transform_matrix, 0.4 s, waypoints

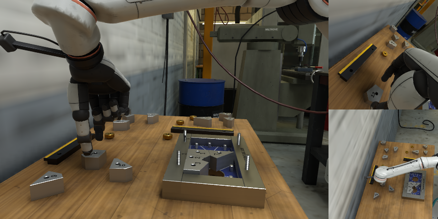R 764 110 64, 1 -2 -100, 11 -99 2, 36, tips 21 26 177, 22 106 178, 9 62 105, -14 57 94, -30 55 84. Base. Camera 520 618 243, 16 -97 -20, -99 -16 1
matrix: 0.994 0.106 0.008 0.764 0.106 -0.994 -0.019 0.110 0.006 0.020 -1.000 0.064; gripper: 0.036; thumb: 0.021 0.026 0.177; index: 0.022 0.106 0.178; middle: 0.009 0.062 0.105; ring: -0.014 0.057 0.094; little: -0.030 0.055 0.084
base: 0.000 0.000 0.000

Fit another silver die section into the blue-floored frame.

matrix: 0.994 0.107 0.008 0.764 0.107 -0.994 -0.028 0.112 0.005 0.029 -1.000 0.036; gripper: 0.035; thumb: 0.021 0.027 0.177; ring: -0.014 0.058 0.094
